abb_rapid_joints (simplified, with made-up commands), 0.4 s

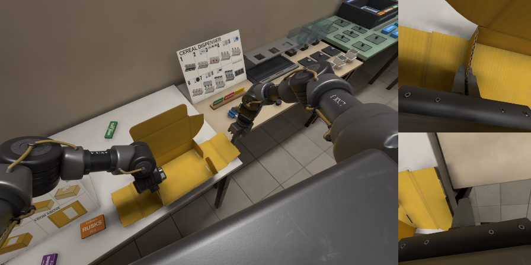R joints 67 37 -120 58 -39 18 -72, 517 -390 16, -4 24 -97, 18 -95 -24, 0. L joints 67 -2 -121 82 -59 -37 6, 458 35 41, 31 5 -95, 17 -99 0, 3. Torso joints 895. Base. Camera 116 -29 801, 53 -23 -81, -40 -92 0
T_ROB_R: MoveAbsJ [66.9,37.3,-119.9,57.7,-38.5,18.5,-71.7], v10, fine, tool0;
T_ROB_R: g_MoveTo 0.0;
T_ROB_L: MoveAbsJ [67.5,-2.0,-121.1,82.4,-59.1,-36.8,5.7], v10, fine, tool0;
T_ROB_L: g_MoveTo 2.6;
Set_torso [894.8];
Set_base [0.0,0.0,0.0];

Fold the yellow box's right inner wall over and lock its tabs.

T_ROB_R: MoveAbsJ [64.4,40.8,-116.1,59.2,-33.9,26.1,-73.7], v80, fine, tool0;
T_ROB_L: MoveAbsJ [67.3,-2.0,-121.2,82.0,-58.6,-36.4,5.1], v10, fine, tool0;
T_ROB_L: g_MoveTo 4.8;
